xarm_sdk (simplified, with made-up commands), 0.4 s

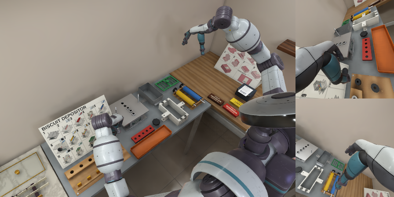R 623 -356 1397, 0 0 -100, 100 0 0, 119, tips 21 -14 152, 30 130 154, 6 130 155. L 678 198 975, 1 0 -100, -49 87 0, 20, tips 24 -30 133, 25 -87 135, 9 -54 92. Base. Camera 27 564 2052, 50 -47 -73, -66 -75 4
right.set_servo_cartesian([622.5, -355.6, 1397.1, 179.8, 0.1, 90.0])
right.set_gripper_position(850)
right.move_thumb(21.3, -13.6, 151.9)
right.move_index(30.0, 129.6, 153.6)
right.move_middle(5.7, 130.2, 154.5)
left.set_servo_cartesian([678.1, 198.1, 975.4, -179.7, 0.5, -150.6])
left.set_gripper_position(143)
left.move_thumb(24.4, -30.1, 132.9)
left.move_index(25.2, -86.5, 135.2)
left.move_middle(8.9, -54.5, 92.5)
base.move(0.0, 0.0, 0.0)

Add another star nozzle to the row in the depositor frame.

right.set_servo_cartesian([622.3, -356.1, 1396.9, 179.8, 0.1, 90.0])
left.set_servo_cartesian([666.2, 297.0, 962.7, -180.2, 0.4, -150.1])
left.set_gripper_position(145)
left.move_thumb(24.4, -30.1, 132.8)
left.move_index(24.7, -86.6, 135.1)
left.move_middle(8.9, -54.5, 92.1)
base.move(0.1, 0.0, 0.0)
